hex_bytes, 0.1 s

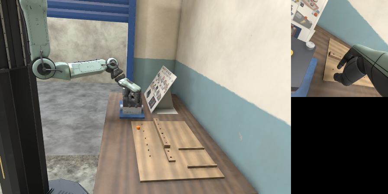R -44 423 1078, 5 100 -6, 97 -7 -22, 7, tips 20 38 148, 21 75 150, 8 52 90, -13 48 80. Base. Camera 1343, 2 32 95, 100 -7 0

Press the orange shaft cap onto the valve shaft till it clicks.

74587188581082075CF15800800800800800800800800800800800800800800800
